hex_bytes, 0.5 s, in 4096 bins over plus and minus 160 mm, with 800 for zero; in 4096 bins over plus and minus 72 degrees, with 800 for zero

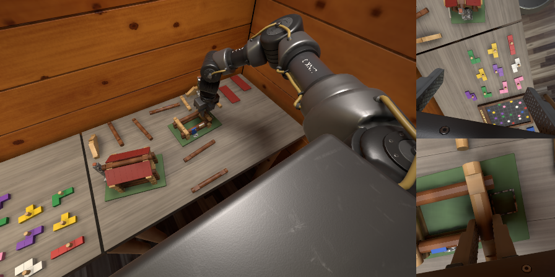R -18 618 592, -12 98 17, 82 0 57, 20. L -497 238 158, 0 100 0, 0 0 -100, 110. Base. Camera 1502, 0 82 57, 100 0 0

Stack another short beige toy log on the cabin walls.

7C97F79168048007EEE1F800800800800800800000800800800
